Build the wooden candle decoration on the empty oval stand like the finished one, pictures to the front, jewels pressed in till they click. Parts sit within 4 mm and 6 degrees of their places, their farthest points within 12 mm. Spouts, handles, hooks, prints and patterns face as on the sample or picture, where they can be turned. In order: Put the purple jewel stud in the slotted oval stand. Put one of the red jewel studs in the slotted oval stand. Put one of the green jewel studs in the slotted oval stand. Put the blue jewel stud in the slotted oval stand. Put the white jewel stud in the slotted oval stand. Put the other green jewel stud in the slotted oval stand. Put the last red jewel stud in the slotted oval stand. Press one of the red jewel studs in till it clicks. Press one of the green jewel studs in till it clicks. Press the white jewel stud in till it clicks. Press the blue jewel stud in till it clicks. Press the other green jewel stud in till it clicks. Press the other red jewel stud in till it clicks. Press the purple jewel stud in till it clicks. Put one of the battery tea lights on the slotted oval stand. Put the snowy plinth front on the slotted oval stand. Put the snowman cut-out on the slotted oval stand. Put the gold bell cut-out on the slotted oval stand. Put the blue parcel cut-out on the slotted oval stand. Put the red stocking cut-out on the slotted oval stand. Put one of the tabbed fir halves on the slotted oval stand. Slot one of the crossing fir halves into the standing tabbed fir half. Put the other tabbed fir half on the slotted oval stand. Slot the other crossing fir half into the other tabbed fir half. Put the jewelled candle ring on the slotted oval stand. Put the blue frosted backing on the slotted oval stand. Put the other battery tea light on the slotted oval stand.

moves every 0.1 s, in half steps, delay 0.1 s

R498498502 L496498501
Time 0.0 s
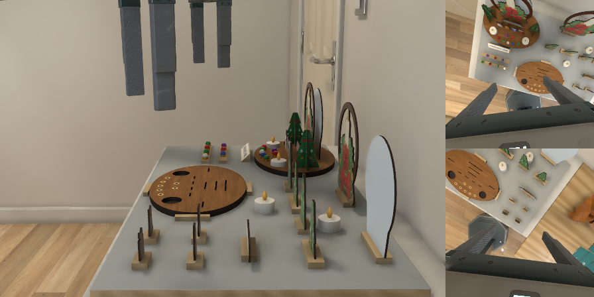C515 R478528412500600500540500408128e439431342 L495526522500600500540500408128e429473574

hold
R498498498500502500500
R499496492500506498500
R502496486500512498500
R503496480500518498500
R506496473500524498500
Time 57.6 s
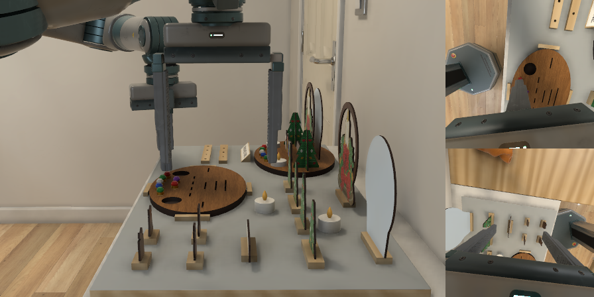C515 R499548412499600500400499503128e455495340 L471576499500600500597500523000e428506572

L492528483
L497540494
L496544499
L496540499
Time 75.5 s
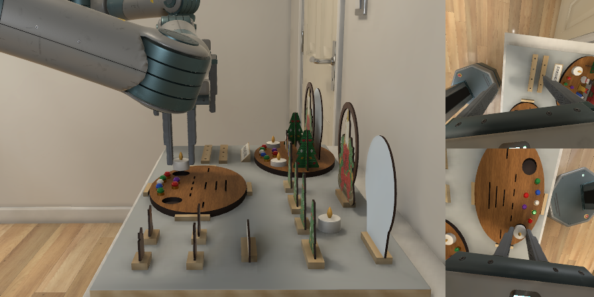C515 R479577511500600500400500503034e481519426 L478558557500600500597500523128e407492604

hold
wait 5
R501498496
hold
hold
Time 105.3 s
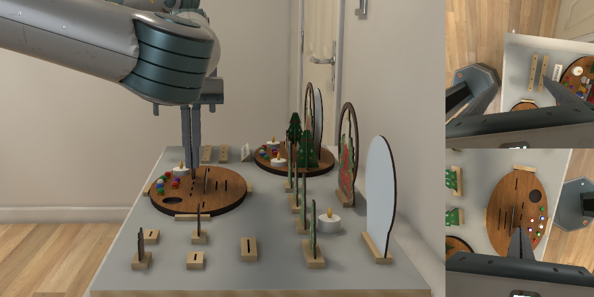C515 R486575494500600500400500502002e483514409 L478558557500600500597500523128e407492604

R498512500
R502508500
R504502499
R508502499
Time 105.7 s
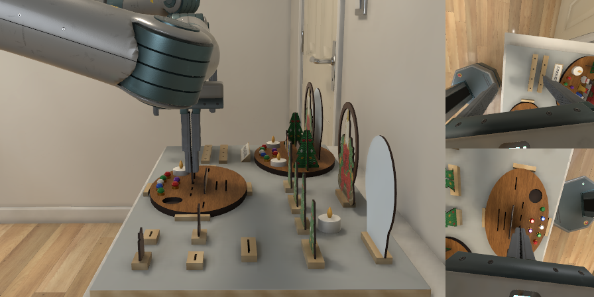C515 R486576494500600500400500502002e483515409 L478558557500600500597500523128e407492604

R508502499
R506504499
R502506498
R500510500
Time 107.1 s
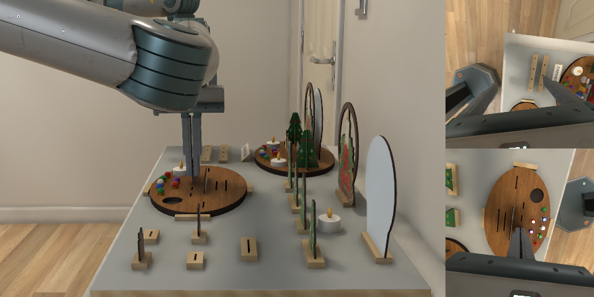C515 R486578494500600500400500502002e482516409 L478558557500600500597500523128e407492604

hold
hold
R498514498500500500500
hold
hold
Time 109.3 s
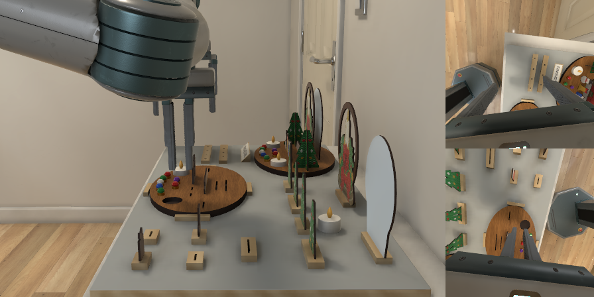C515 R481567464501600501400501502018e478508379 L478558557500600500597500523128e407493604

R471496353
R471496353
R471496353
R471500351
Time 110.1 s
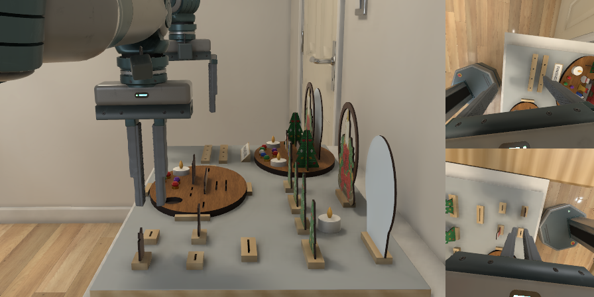C515 R474569421500600501400500502018e452497338 L478558557500600500597500523128e407493604

R486554436
R491556464
R494548483
hold
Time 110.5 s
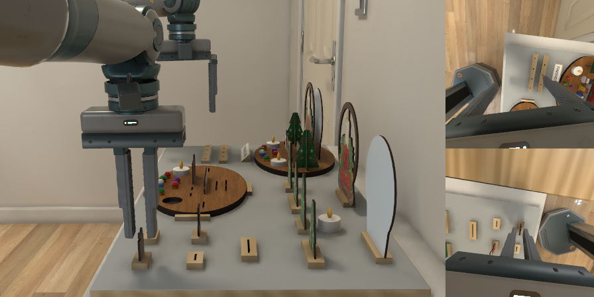C515 R472577413500600500400500502018e446496333 L478558557500600500597500523128e407493604

R498514498
hold
hold
hold
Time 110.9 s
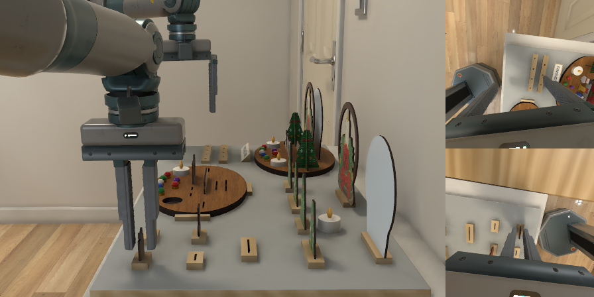C515 R472579412500600500400500502018e446497333 L478558557500600500597500523128e407493604

hold
hold
hold
R497498504
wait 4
R498498502500502500482
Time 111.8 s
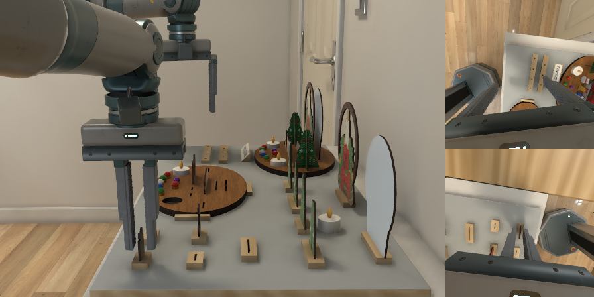C515 R472579413500600500400500502018e446497333 L478558557500600500597500523128e407493604

hold
hold
hold
R498492500
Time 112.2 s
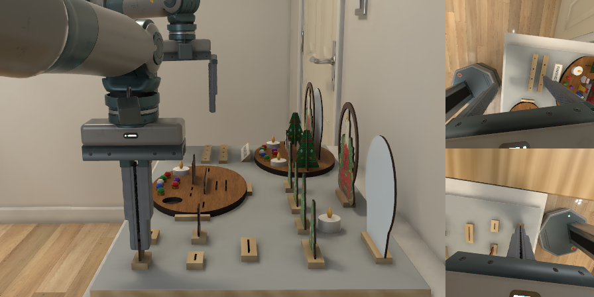C515 R472579413500600500400500503002e446497333 L478558557500600500597500523128e407493604

R498484500
R497470504e506486503
R499454510
R504446533
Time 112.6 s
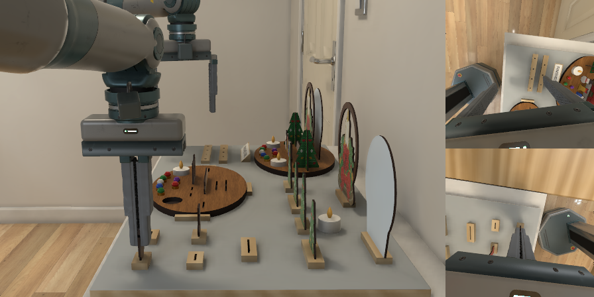C515 R472576413500600500400500503002e446495333 L478558557500600500597500523128e407493604

R509446566
R517454601
R522466626
R524476640
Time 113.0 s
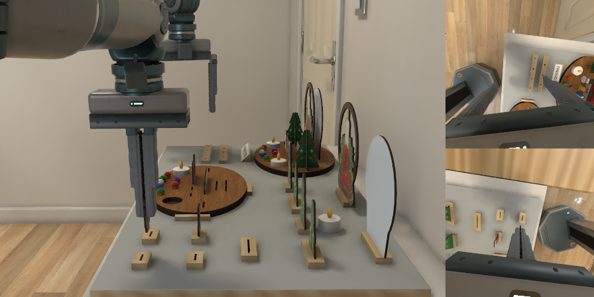C515 R475569425500600500400500503002e456499342 L478558557500600500597500523128e407493604

R525486647
R525490649500498498500
R525494649
R525494649e575526649
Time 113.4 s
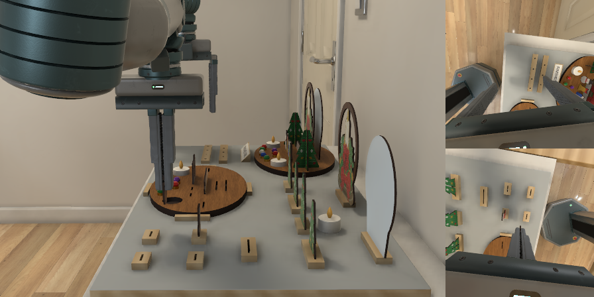C515 R479567449500600500400500503002e470505363 L478558557500600500597500523128e407492604

R525494649e567520650
R525498647e557516649
R523504644
R521514632
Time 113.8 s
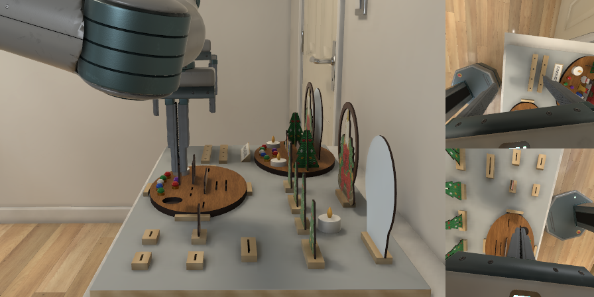C515 R483567469500600500400500502002e480508385 L478558557500600500597500523128e407493604

R517526613
R513534582
R507536551
R503530527
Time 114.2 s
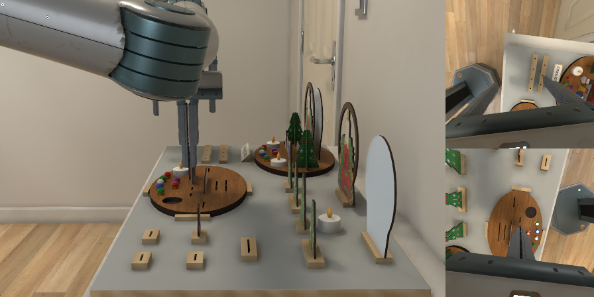C515 R486572484500600500400500502002e483512399 L478558558500600500597500523128e407492604

hold
hold
R498502500
hold
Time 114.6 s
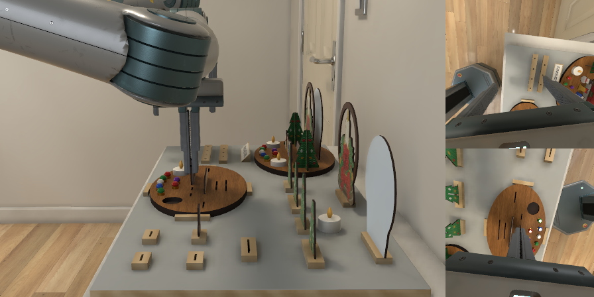C515 R486574485500600500400500502002e482513401 L478558557500600500597500523128e407492604

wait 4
R498498498
hold
hold
R496506499
R496514499
R496516499
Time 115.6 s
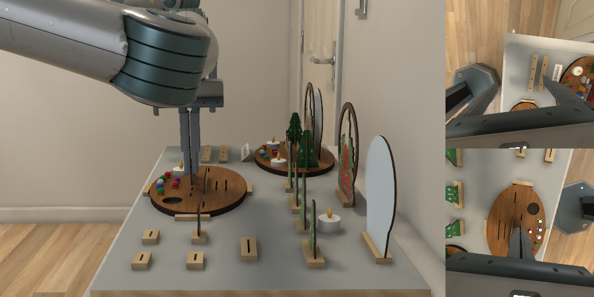C515 R486575485500600500400500502002e482513400 L478558557500600500597500523128e407492604

R498512500
R500506500
R504504499
R506504499
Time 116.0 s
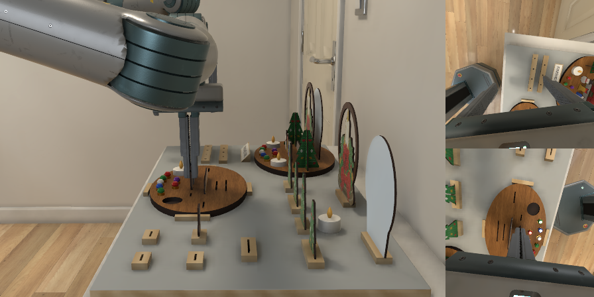C515 R486576485500600500400500502002e482514400 L478558557500600500597500523128e407492604

R508504499
hold
R502506498
R500510500
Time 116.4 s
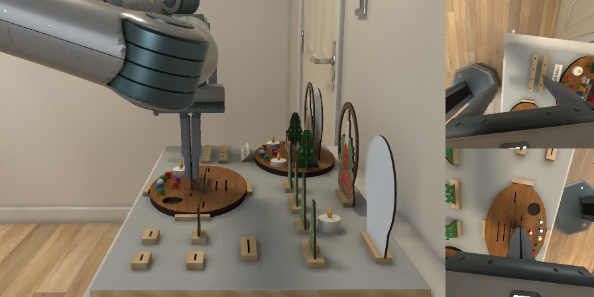C515 R486577485499600500400499502002e482514400 L478558557500600500597500523128e407493604

R498514500
hold
R498508498
hold
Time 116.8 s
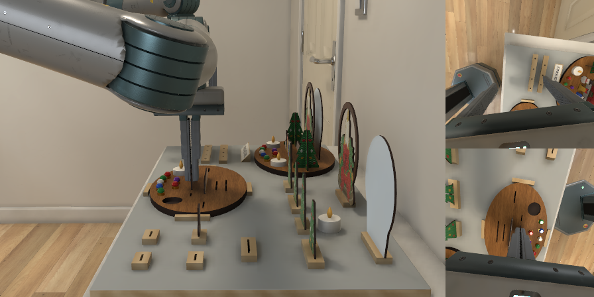C515 R486578485500600500400500502002e482515400 L478558557500600500597500523128e407493604

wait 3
R498508498
R498514498
hold
hold
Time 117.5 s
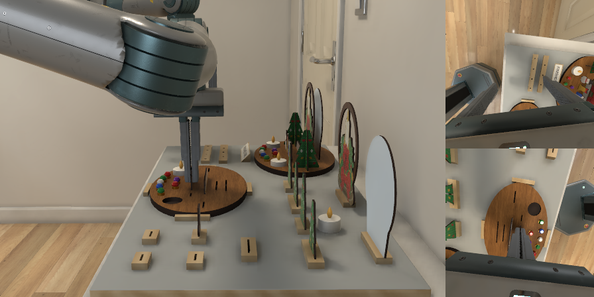C515 R486579485500600500400500502002e482515400 L478558557500600500597500523128e407492604

hold
R498506498
R498500498500500500511
hold
hold
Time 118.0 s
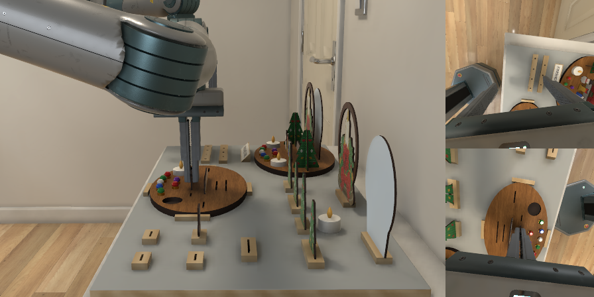C515 R486579485500600500400500502013e482516400 L478558558500600500597500523128e407493604

R498494500500500500500
R496492499
R498484500
R499474496
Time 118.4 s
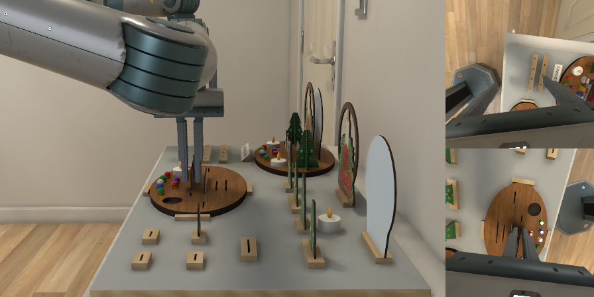C515 R486578485500600500400500502013e482515400 L478558557500600500597500523128e407492604

R501454480
R504440456500500500505
R507442420
R509454386
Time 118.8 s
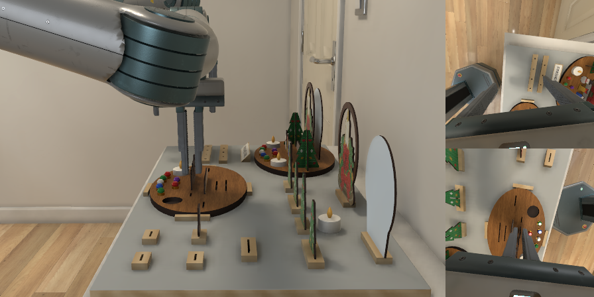C515 R487570478500600500400500502018e482511395 L478558558500600500597500523128e407492604

R513470360
R512480348
R513490344
R513498344
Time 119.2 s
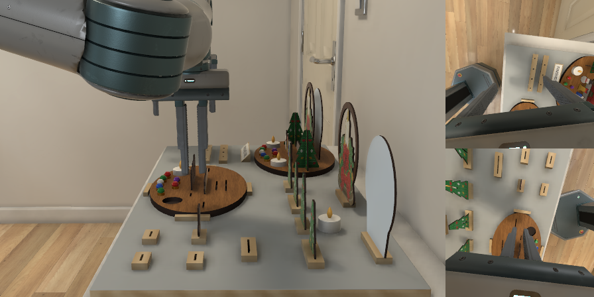C515 R489567458500600500400500502018e476507374 L478558557500600500597500523128e407492604

R511508354
R512518366498502500500
R508538394
R506554424
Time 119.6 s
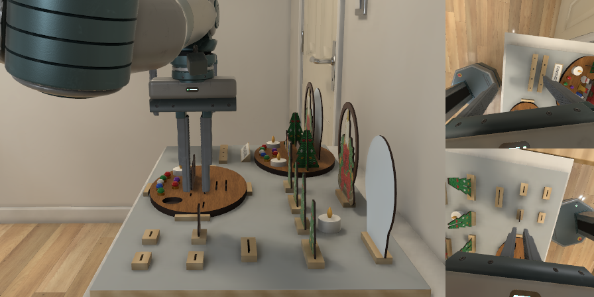C515 R491570438500600500400500503018e467504356 L478558557500600500597500523128e407493604

R502556456
R499550478e489508489
R499532492
R498516498500500500500
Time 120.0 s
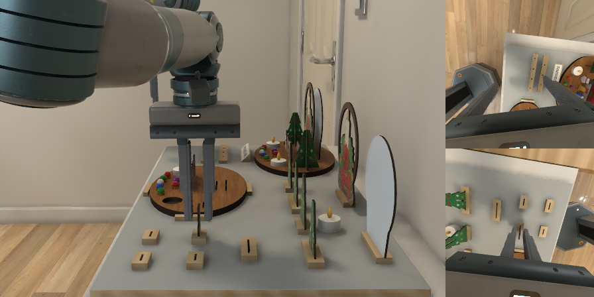C515 R491578432500600500400500503018e463505352 L478558557500600500597500523128e407493604

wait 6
R498496502
hold
hold
R498498502500500500482
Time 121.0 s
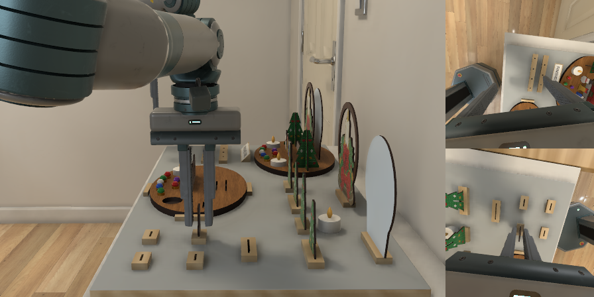C515 R492579432500600500400500503018e463505352 L478558557500600500597500523128e407493604

hold
hold
R498498502
R498494502
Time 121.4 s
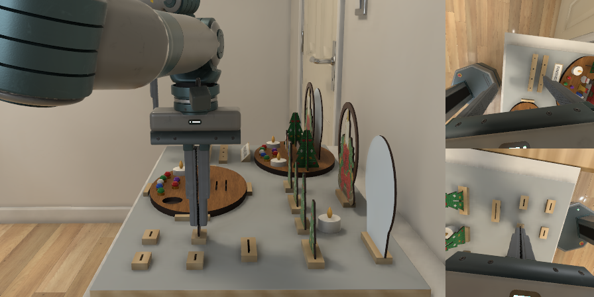C515 R491579432500600500400500503002e463505352 L478558557500600500597500523128e407493604

R498484502
R497470506
R496454512
R493444535
R489444571
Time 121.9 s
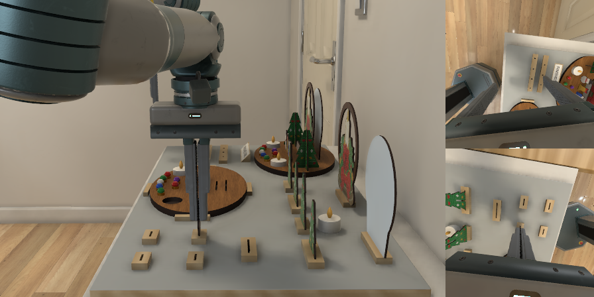C515 R491575433500600500400500503002e464503353 L478558557500600500597500523128e407493604

R483452601
R483464615
R483476613
R484486603
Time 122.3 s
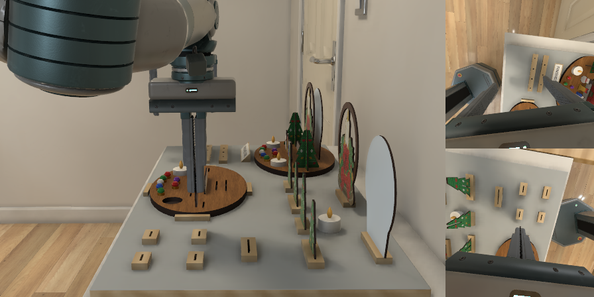C515 R490568447500600500400500503002e472505366 L478558557500600500597500523128e407493604

R484494603
R483502611
R483512613500498498500
R484526607
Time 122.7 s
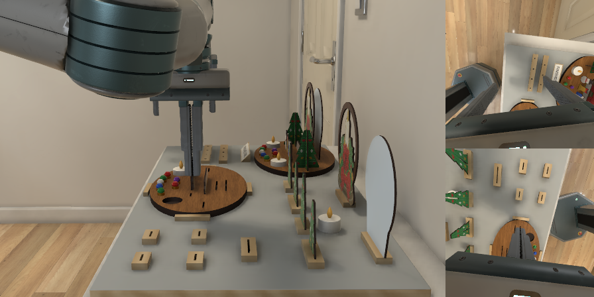C515 R488567462500600500400500503002e479508381 L478558557500600500597500523128e407493604

R487534585
R489536555
R492530527
R494518511
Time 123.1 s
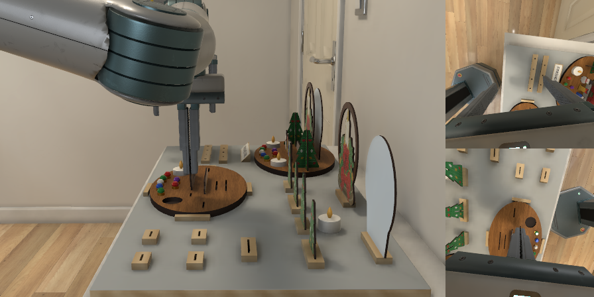C515 R486572475500600499400500502002e481512391 L478558558500600500597500523128e407493604

hold
hold
hold
hold
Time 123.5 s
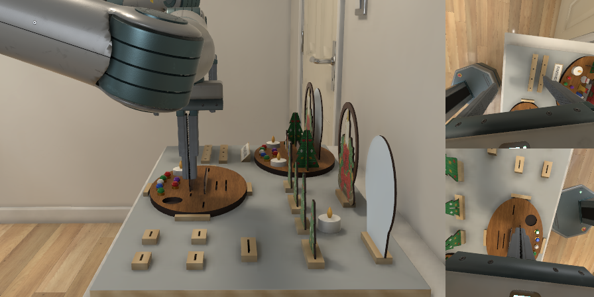C515 R486574476501600500400501502002e481513392 L478558557500600500597500523128e407493604

R496506499
R494514499
R494516499
R498514502
R502508500
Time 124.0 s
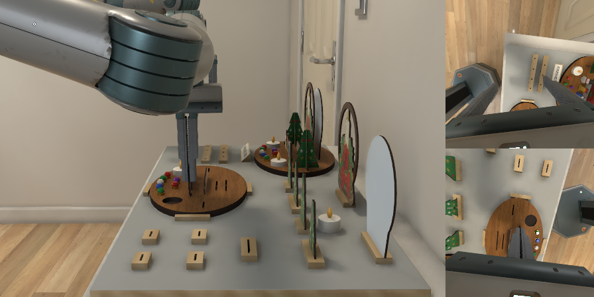C515 R485576476500600500400500502002e480514392 L478558557500600500597500523128e407493604

R504504501
R508504501500500500500
R508504499
R506506499
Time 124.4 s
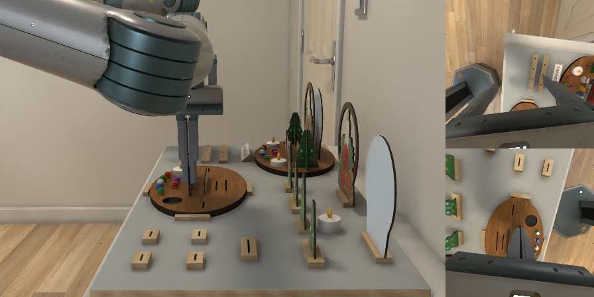C515 R486576476500600500400500502002e480514392 L478558557500600500597500523128e407493604

R502508500
R498512500
R496516499
hold
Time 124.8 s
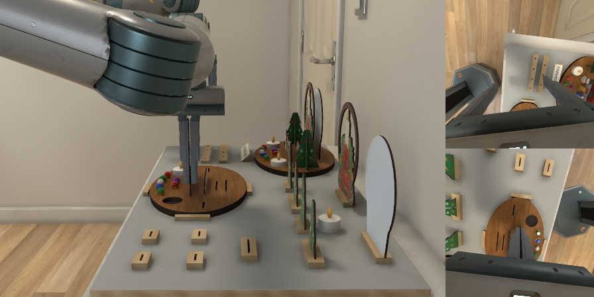C515 R486576476500600500400500502002e480514392 L478558557500600500597500523128e407493604

hold
hold
hold
R498508502
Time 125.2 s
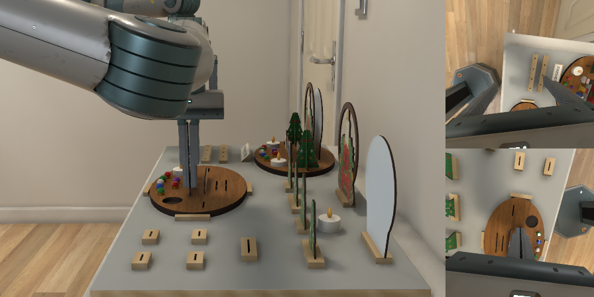C515 R486578476500600499400500502002e480515392 L478558557500600500597500523128e407493604

R498514502
R498516502
hold
hold
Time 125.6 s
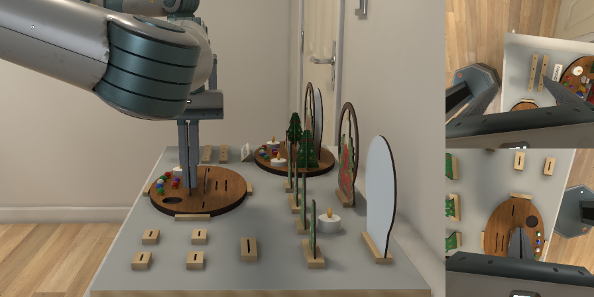C515 R486578476500600500400500502002e480515392 L478558557500600500597500523128e407493604

hold
R498508500
R498502500500500500511
R498500500
hold
